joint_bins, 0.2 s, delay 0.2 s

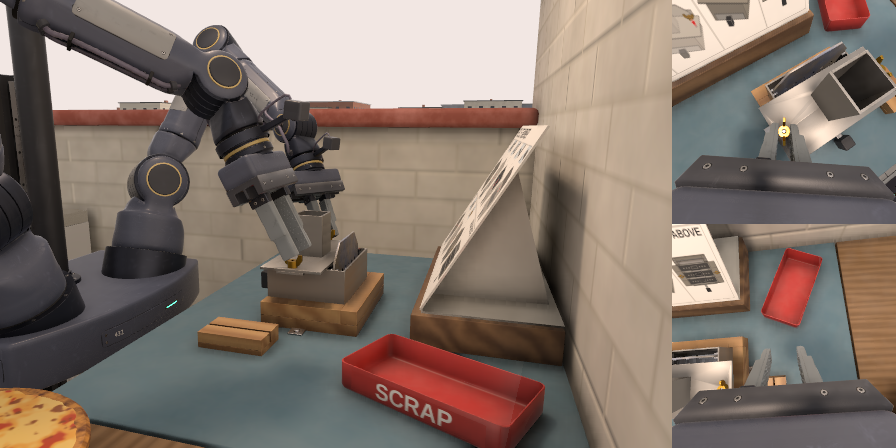R joints -5 19 21 109 127 -45 55, 495 -119 1004, 47 0 -88, 0 -100 0, 36. L joints 47 15 52 121 150 -29 -16, 442 188 955, 39 -28 -87, -60 -80 -1, 15. Torso joints 481. Camera 719 -690 1154, -28 94 -20, 96 29 1

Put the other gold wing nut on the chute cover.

128 128 128 128 128 128 128 83 128 128 128 128 128 128 128 96 128
